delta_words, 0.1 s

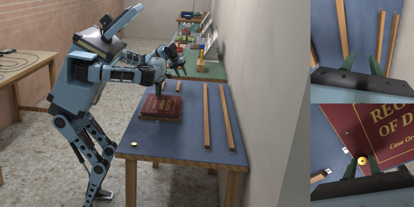R 48 722 1909, 1 100 -1, -37 -1 -93, 36. L 219 649 2106, 46 89 3, 83 -42 -36, 44. Base. Camera 778, 1 39 92, 100 -4 0

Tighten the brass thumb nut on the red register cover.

R ccw 28 tipleft 1 L right 0
